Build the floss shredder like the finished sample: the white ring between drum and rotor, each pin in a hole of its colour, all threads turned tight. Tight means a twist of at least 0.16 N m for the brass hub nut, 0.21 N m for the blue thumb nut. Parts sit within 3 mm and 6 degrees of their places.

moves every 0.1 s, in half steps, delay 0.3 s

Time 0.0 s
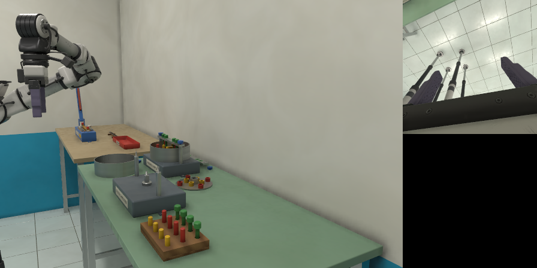C510 R388527472500600501535501406110e391494558

hold
B504500500
B514501500
B528503500
B542504501
B553505501
B560506501
B563506501
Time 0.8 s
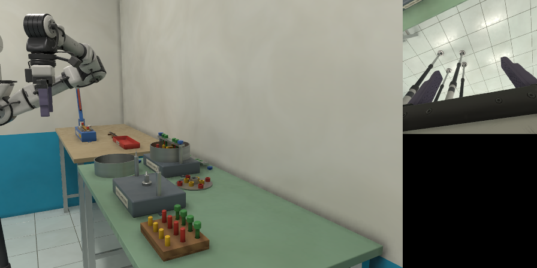C510 R394527475501600501535501406110e396494560

B563506501
B559505501
B551505500
B541504500
B528503500
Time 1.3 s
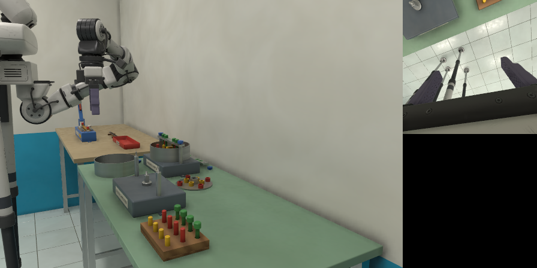C510 R423527490500600501535501406110e423494574

B514501500
hold
hold
hold
hold
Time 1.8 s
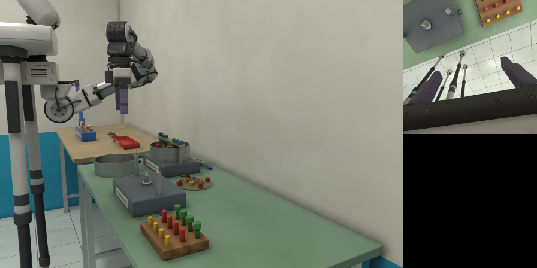C510 R438527497500600501535501406110e441494583

hold
hold
hold
hold
R501500519500498500497
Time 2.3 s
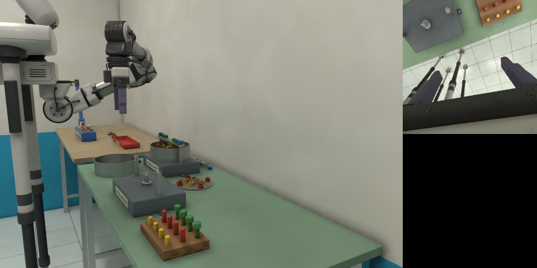C510 R438527497500600501535501406110e441494582

R501500542500494500490
R504512571500490500500
R504530592500486500492
R503544604499484502500
R500546608499484502493
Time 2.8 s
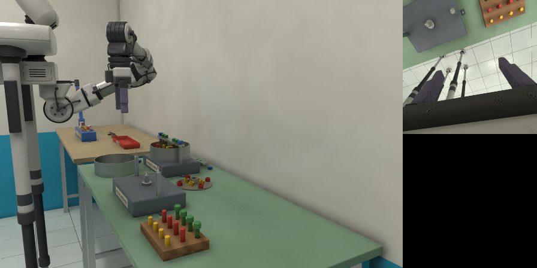C510 R438527502501600501538500407100e440494586

R498548607500484500500e446524608
R497550605502484501493e430508608
R495552604502484501500
R493554604500484500494e421528595
R491554603500484500500e416536591
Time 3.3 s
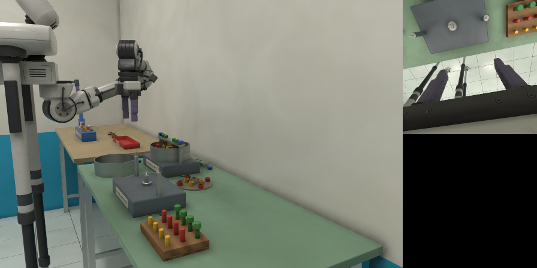C510 R438539530501600500550500414081e431503613

R489552605499486502493e407536583
R487552602502486501500e395518575
R485556602502484501493e389518566
R483556601500484500500e387534559
R481554603500484500494e387552553
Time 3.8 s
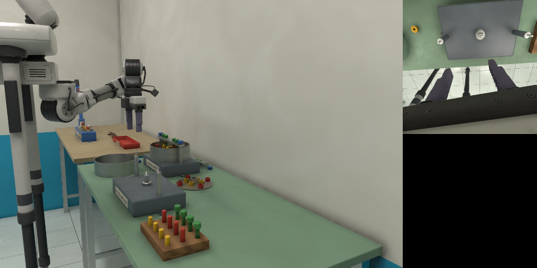C510 R435552557500600500562500421067e410510638

R481554603500484500500e385554542
R479556600502486501493
R476556599502486501500
R474556599500484500494
R471558600500484500500
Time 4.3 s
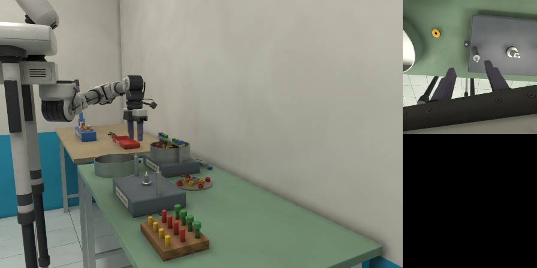C510 R430567583500600500573500431048e379520653

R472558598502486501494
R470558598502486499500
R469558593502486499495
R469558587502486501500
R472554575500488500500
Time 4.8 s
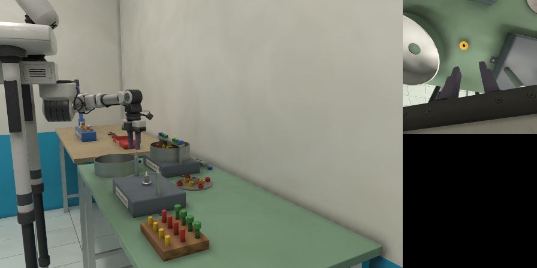C510 R423582609500600500581500441035e349533655

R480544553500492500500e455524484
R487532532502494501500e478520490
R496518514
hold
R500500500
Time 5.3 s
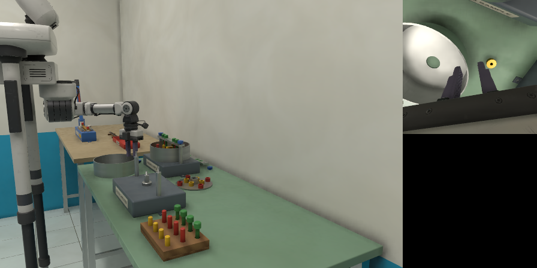C510 R416596627500600500586500450030e329541650

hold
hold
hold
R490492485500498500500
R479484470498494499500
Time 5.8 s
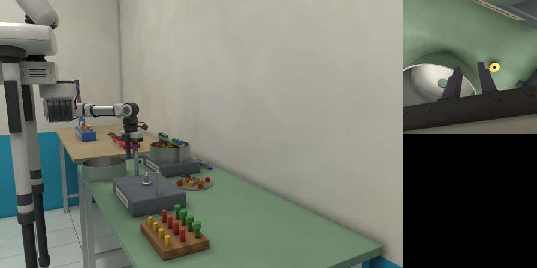C510 R416597628500600500587500451030e328542650

R471488455498490499500
R466496449500488500500
R472506457500490500500
R482510473
R493508488
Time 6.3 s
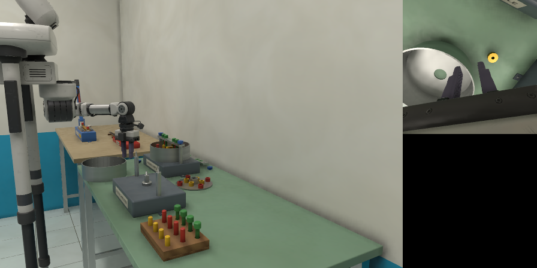C510 R411595621500600500589500455030e326541649

hold
hold
R501498504500488500500
R500496508499476502500
R499500510499474502500e496506499
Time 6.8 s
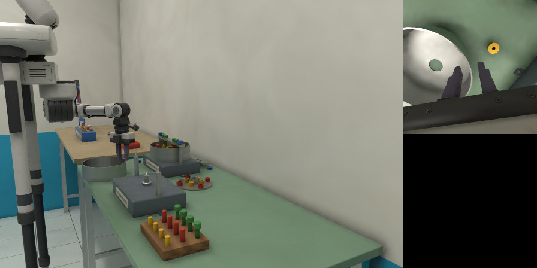C510 R408596616500600500591500458030e323542647

R500504508500480500500e495512497
R501504504500488500500
hold
hold
hold
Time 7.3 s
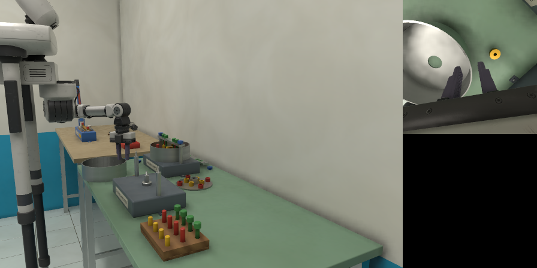C510 R408597618500600500597500474030e323543647

R498510499
R498518499
R498528499
R500532500
R500536500
R500534500
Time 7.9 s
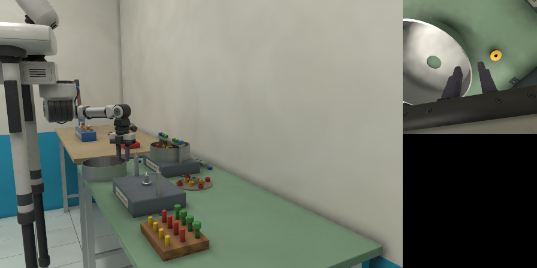C510 R408598618500600500597500475030e323544647

R500534500
R500532500
R500522500
hold
hold
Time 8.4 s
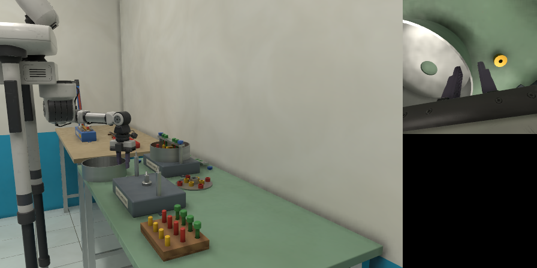C510 R408607618500600500597500475030e322548646

R500498500500500500470
hold
R500500500
hold
hold
hold
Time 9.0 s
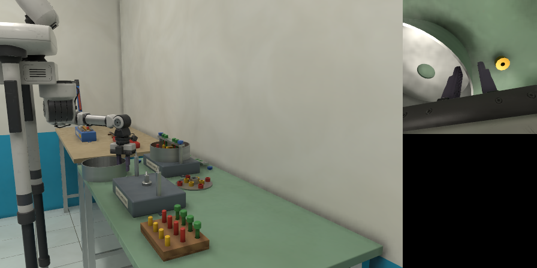C510 R408610618500600500597500475023e322549646

hold
hold
R502474501e499494502
R503444497e505484505
R506414491
R515394483
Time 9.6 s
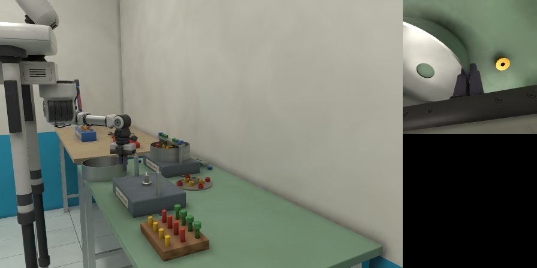C510 R408610618500600500597500476003e322549646

R526392474
R535400464
R543412454
R550420443501502502500e602428527
R556432436e609410519
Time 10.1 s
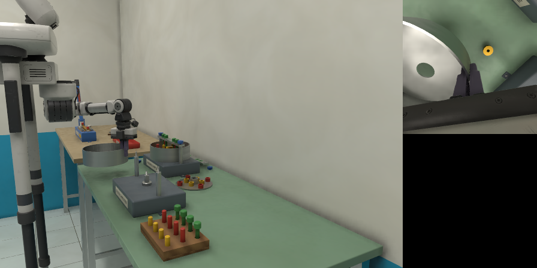C510 R411589615501600499597499475003e328540650

R562440432e618414509
R565450426501502502500
R567460421
R567468419
R568474417
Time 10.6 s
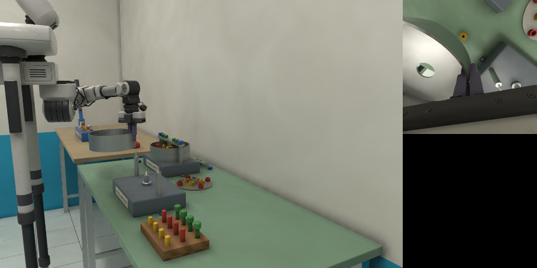C510 R425570600501600500597499475003e354522655

R568478417501502502500
R566482416
R564482416501504504500
R564482414
R564484414
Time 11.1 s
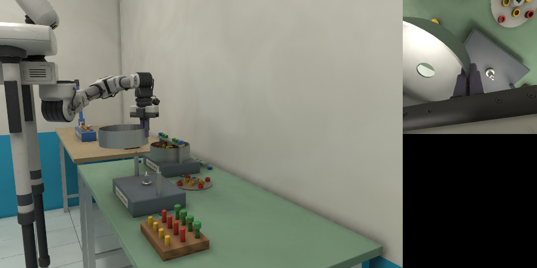C510 R443562579502600500596498474003e387511649

R564490414
R562506415
R559526418501502502500
R547554432
R536576450
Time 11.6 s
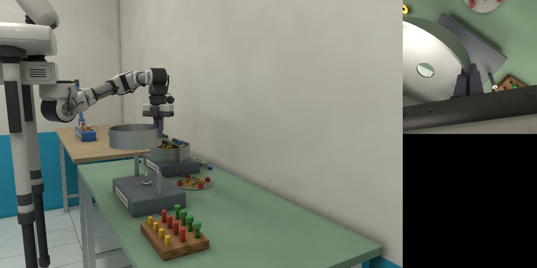C510 R460559556501600500596499472003e413505634

R520584472
R509578490
R502558501
R499538504501500504500
R498516501
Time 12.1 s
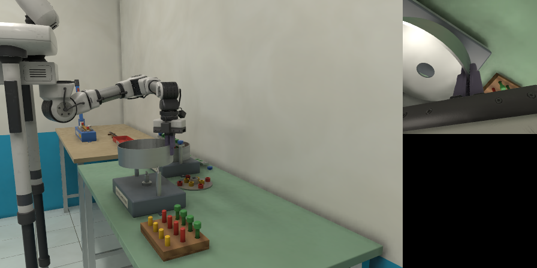C510 R471574540502600499596498471003e429511620

hold
hold
R499496502503500505500
R499496502502500507500
hold
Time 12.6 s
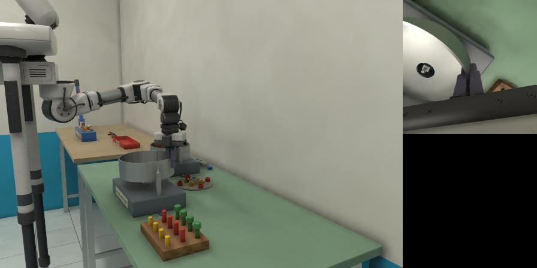C510 R472583539502600499596498471003e430516620

hold
hold
R498496501503500505500
R496496501
R494498500
R494508500
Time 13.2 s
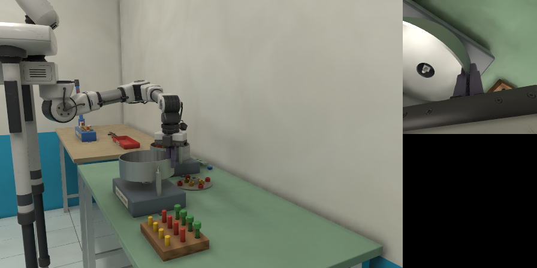C510 R472583540501600499596499471003e431516620

R496524501
R498536501
R499538502502500507500
R498534499
R498528499
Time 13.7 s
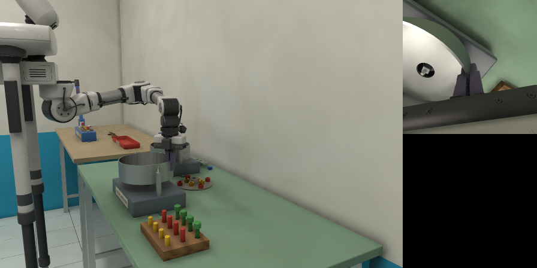C510 R471587540501600500596499471003e431517620

R498518501
R498506501
hold
hold
R498502501501500498520
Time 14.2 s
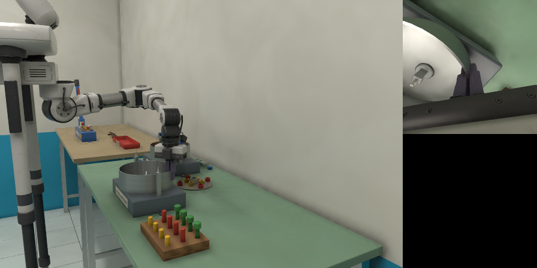C510 R471595540499600500596501471003e432522619

hold
hold
hold
hold
hold
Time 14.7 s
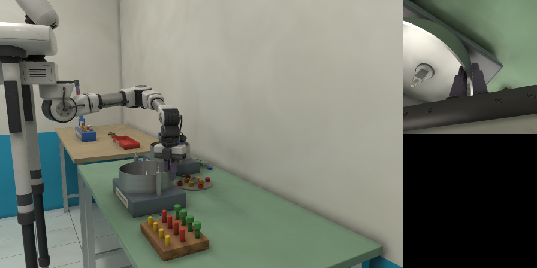C510 R471595540500600500596500471019e432522620

R500488506
R498468516500498500500
R494452538500492500504
R490444568500486500500
R488448592500482500507
R485456602500480500500
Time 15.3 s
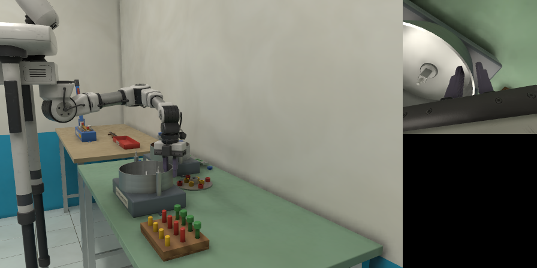C510 R471591542500600500596500472023e431520621

R485464604499480502503
R484470606499478502500
R484474607500478500503
R485476610502478501500
R485478610502478501504
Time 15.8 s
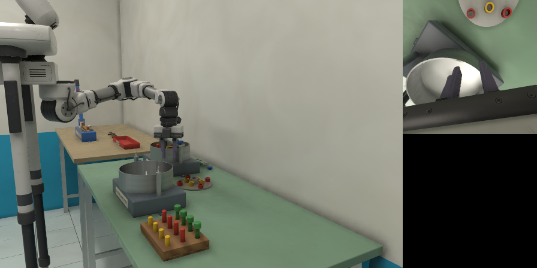C510 R467579566500600500599500489033e414513636

R485480610500478500500
R485480610500478500503e421500531
R485482610500478500500e427500524
R483484609502478501503e433502519
R483484611502478501500e438500515
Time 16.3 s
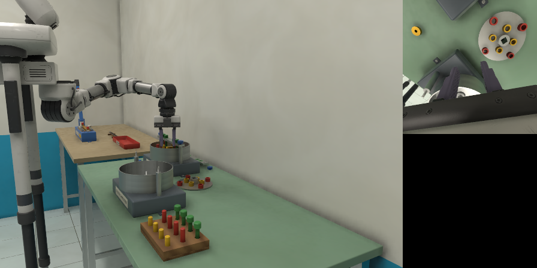C510 R463574595500600500600500509043e392510647

R485484610500478500504
R485486612500478500500
R485486612500478500503
R485486610502478501500
R485486610502478501503
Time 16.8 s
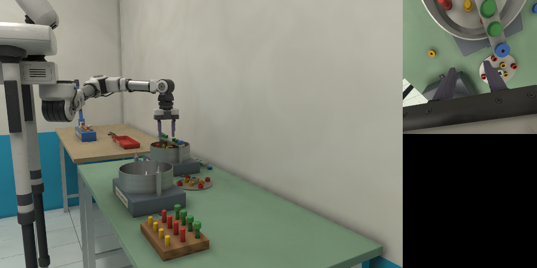C510 R458569624500600499596500529050e374511652

R483486611502478501500
R483486611500478500504
R483486611500478500500
R485486610502478501503
R485486610502478501500
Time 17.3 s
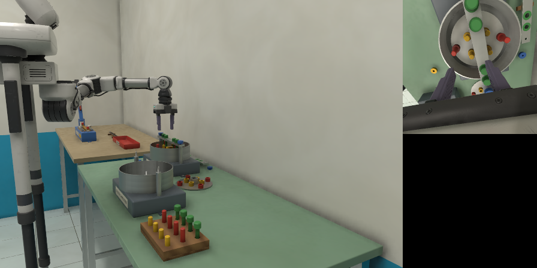C510 R454566653500600500588500547060e365511653

R485486610502478499504
R485486612502478499500
R483498609502480501500
R485522604502480501500
R489552588502482501504
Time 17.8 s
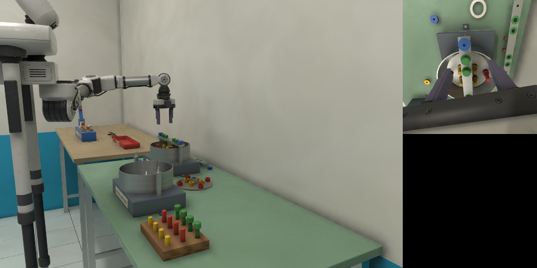C510 R449562681500600499577500564067e364511653

R492580568502486501500
R493598548502492501500
R495608534502494499500
R498610522502496499500
R498612514
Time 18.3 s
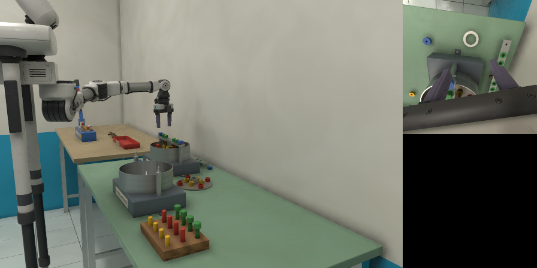C510 R446574704500600499566501575071e371517654

R500606508500498500500
R499596504
R499576502
R500554500
R500530500
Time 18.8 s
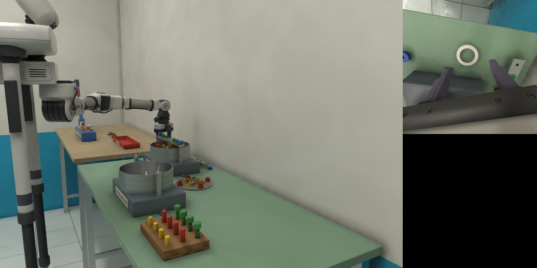C510 R445602708500600499564500577071e373532655

R500512500
hold
hold
hold
R502512501500500500511
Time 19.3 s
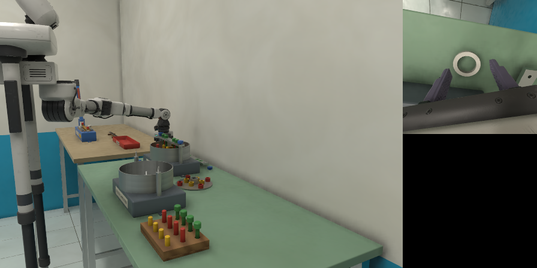C510 R445612709500600500564500577071e375538654

R502522501
R502532501
R499530502
R499518502
R500506500
hold
R500500500500500500462
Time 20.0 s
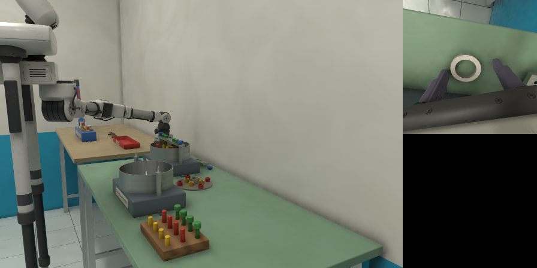C510 R446618709500600500564500577082e376541654

hold
R500500500
hold
hold
hold
hold
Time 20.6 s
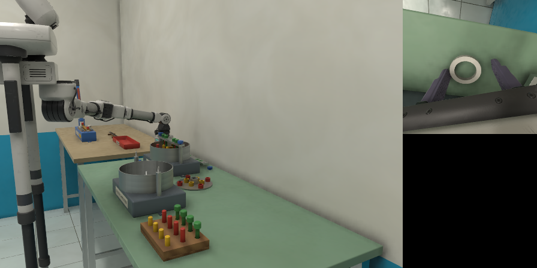C510 R446618709500600500564500577070e377541654

hold
R500476500
R500448500
R500414500
R499396496
R500386492
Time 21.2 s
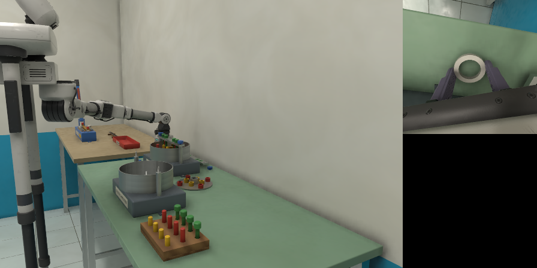C510 R446617709500600500564500577054e376541654

R501386488
R501388482
R502390469
R500398452
R499412434
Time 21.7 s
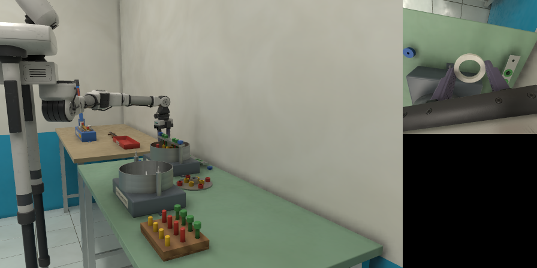C510 R445591707500600500564500577054e372527655

R501440411
R501468395
R501488387498502499500
R500498384
R500500382
